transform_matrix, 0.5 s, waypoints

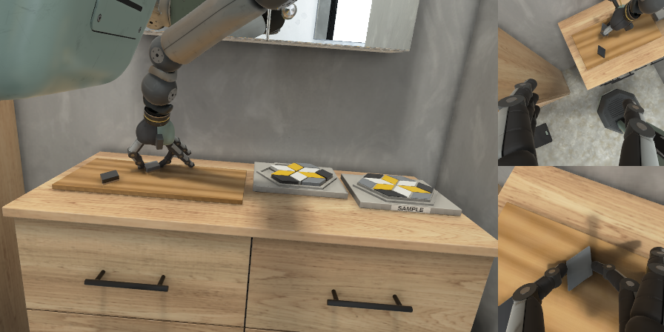R 682 10 34, 44 17 -88, 40 -92 2, 35, tips 0 -30 145, 23 100 132, 0 23 146, -23 98 133. L 426 265 333, 41 -13 -90, -51 -85 -11, 126, tips 0 76 145, 23 -74 147, 0 -74 147, -23 -74 147. Base. Camera -208 -209 315, 96 -4 -29, -2 -100 7
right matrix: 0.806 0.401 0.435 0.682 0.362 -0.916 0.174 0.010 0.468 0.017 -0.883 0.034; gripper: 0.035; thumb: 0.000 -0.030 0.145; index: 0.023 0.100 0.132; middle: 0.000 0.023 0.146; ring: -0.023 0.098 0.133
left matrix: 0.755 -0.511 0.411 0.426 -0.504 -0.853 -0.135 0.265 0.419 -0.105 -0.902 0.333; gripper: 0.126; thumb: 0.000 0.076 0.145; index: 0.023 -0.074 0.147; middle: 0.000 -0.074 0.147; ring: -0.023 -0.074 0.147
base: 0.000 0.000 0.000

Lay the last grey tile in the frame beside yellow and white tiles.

right matrix: 0.786 0.404 0.468 0.682 0.374 -0.913 0.161 -0.028 0.493 0.048 -0.869 0.065; gripper: 0.020; thumb: 0.000 -0.025 0.144; index: 0.023 0.089 0.140; middle: 0.000 0.017 0.144; ring: -0.023 0.088 0.140
left matrix: 0.755 -0.511 0.411 0.426 -0.504 -0.853 -0.135 0.266 0.419 -0.105 -0.902 0.333
